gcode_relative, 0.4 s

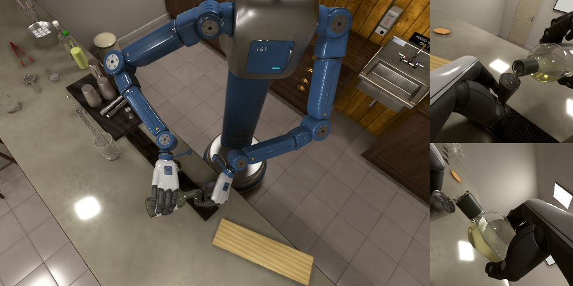R 716 -443 164, 57 -25 -79, 82 29 50, 81, tips 22 14 177, 30 115 178, 6 118 178, -17 118 172, -39 115 155. L 664 -306 68, 6 -74 -67, -100 -8 0, 4, tips 20 -49 177, 22 -87 178, 9 -62 97, -14 -59 86, -30 -57 78. Camera 1013 -256 1267, -48 2 -88, 0 100 3

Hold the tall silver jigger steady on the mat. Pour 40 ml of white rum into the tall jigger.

T1 G91 G1 X1.0 Y-0.1 Z-7.3 A2.6 B0.9 C0.0 S65.7
T2 G91 G1 X0.0 Y0.0 Z0.0 A0.0 B0.0 C0.0 S3.3
T2 M100 (thumb) 1.0 1.7 0.5
T2 M100 (middle) 0.3 -0.2 3.7
T2 M100 (ring) 0.1 0.9 2.9
T2 M100 (little) -0.4 0.5 2.5
